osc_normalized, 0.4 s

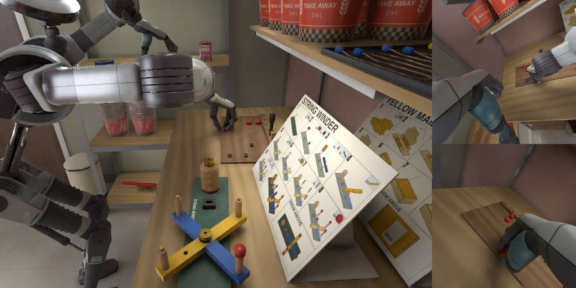R 721 -170 928, 1 0 -100, 100 -9 1, 12, tips 22 39 153, 33 70 154, 9 74 154. L 508 15 1203, 0 0 -100, -100 0 0, 119, tips 21 14 152, 30 -130 154, 6 -130 154. Camera 270 -1134 1406, 35 81 -47, 91 -41 -2

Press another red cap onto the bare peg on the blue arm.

[-0.036, -0.063, 0.124, 0.000, 0.000, -0.021, 1.00, 0.000, 0.000, 0.000, 0.000, 0.000, 0.000, 0.000, 0.000, 0.000, 0.000, 0.000, 0.000, 0.000, 0.000, 0.000, -1.00, 0.000, 0.000, 0.000, 0.000, 0.000, 0.000, 0.000, 0.000, 0.000]
